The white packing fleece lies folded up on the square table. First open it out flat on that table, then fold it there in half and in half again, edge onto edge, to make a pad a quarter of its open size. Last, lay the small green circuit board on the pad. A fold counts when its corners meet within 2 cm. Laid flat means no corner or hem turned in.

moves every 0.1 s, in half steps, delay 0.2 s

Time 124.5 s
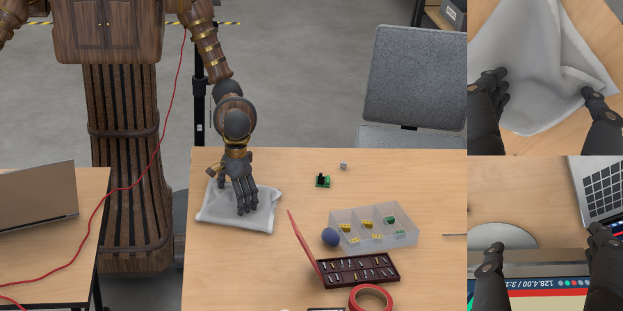C534 R306743549500600500600500507126t500425645i523574647m500574647r477574647e320702632 L508767597500600499443500582114t500567644i523435647m500436647r477435646e501730680

Lt500492502i500503501m500503501r500504501
Lt500488502i500505501m500505501r500506501
Lt500487502i500506501m500506501r500507501
hold
hold
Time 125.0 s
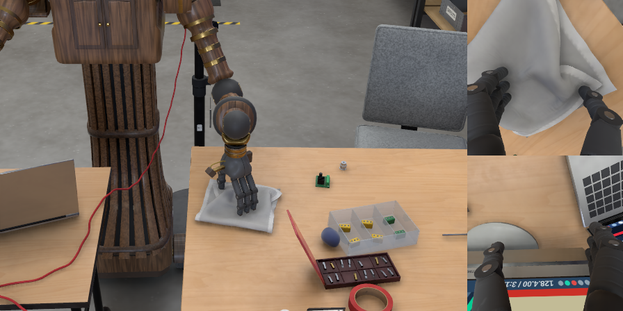C534 R306743549500600500600500507126t500425645i523574647m500574647r477574647e320702632 L508766597500600499443500582104t500560646i523438647m500438647r477439647e501730680

Lt500497500
L501492502497500499500t500500499i500501500m500501500r500502500
L499472503492500497500t500501499
L502452499489506496500t500497500i500503500m500503500r500503500
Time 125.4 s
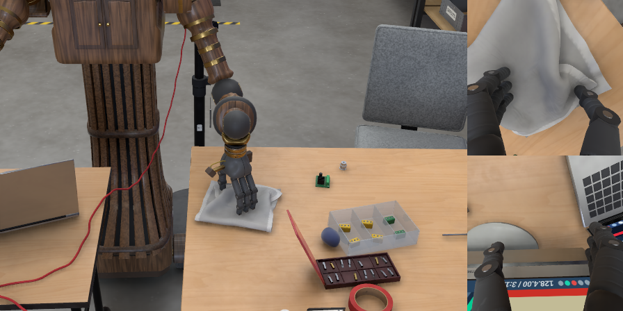C534 R306743549500600500600500507126t500425645i523574647m500574647r477574647e320702632 L508766597500600499443501582098t500556646i523440647m500440647r477441647e502730680

L507442496487514497500t500492500i500505500m500505500r500505500
L513438494487522496500i500506500m500505500r500505500
L515436490488528495500t500500499i500504499m500503499
L514440488488528495500t500505499i500499499m500498499r500499499
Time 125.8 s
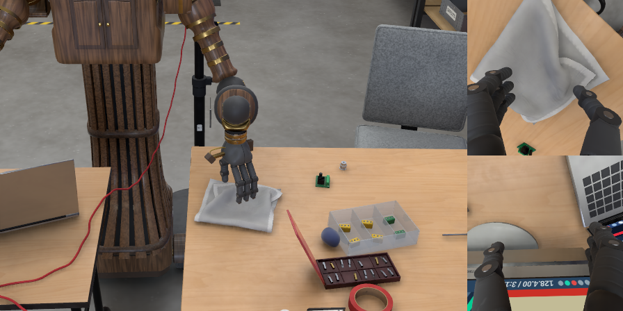C534 R306743549500600500600500507126t500425645i523574647m500574647r477574647e320702632 L509754596502599489452511587089t500551646i523444647m500444647r477445647e507728682

L512452492487522493500t500502500i500501500m500501500r500501500
L506470495490514494500t500502500i500501500m500502500
L504488498t500498500i500504500r500502500
L500498500498502501500t500501499i500501500r500501500
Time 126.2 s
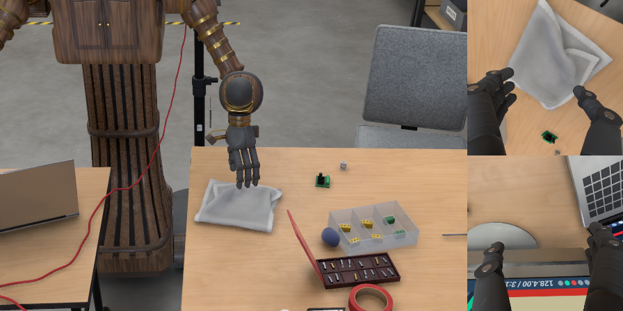C534 R306743549500600500600500507126t500425645i523574647m500574647r477574647e320702632 L512744594505598480468520593091t500554646i523446647m500445647r477447647e512725682

L500500500
hold
hold
L498500501500502500500t500501500i500499500m500499500r500498500
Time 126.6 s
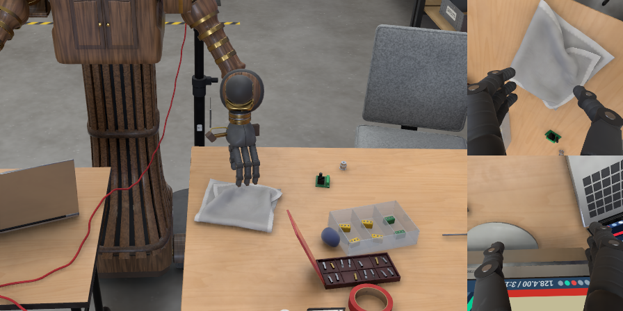C534 R306743549500600500600500507126t500425645i523574647m500574647r477574647e320702632 L512743594504598480469521593090t500555645i523447647m500447647r477447647e513725683

L488510499504508500500t500507500i500493500m500493500r500493500
L477524498509514500500
L465534497510520497500
L459542498507526496500
L456544497505528497500t500501500
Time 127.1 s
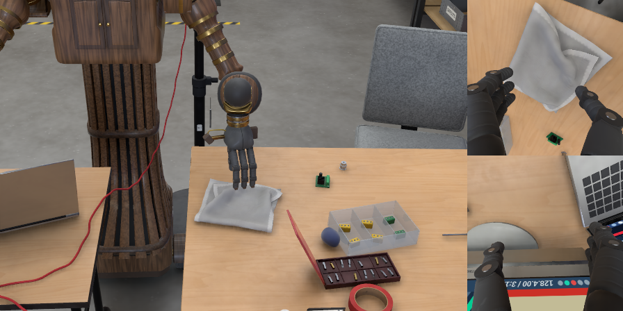C534 R306743549500600500600500507126t500425645i523574647m500574647r477574647e320702632 L509747594503599483476517596101t500560645i523441647m500441647r477442647e506728680

L459542498505526497500
L469538500505520497500
L479534499506512499500
L490532498504506500500
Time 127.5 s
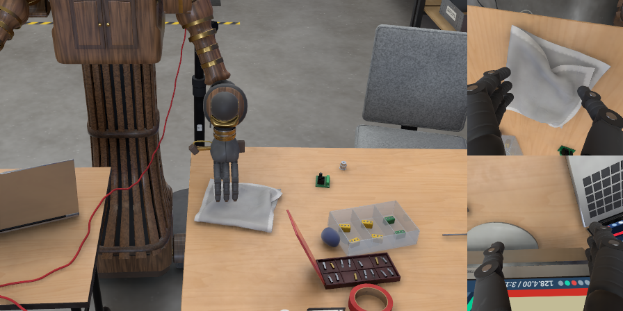C534 R306743549500600500600500507126t500425645i523574647m500574647r477574647e320702632 L499757593502599488496512599103t500561645i523441647m500440647r477441647e495732680

L496530500503502501500
L500530500513500503500
L500528500520500504500t500504500i500496500m500496500r500496500
L500516500514500502500t500512500i500487500m500489500r500487500
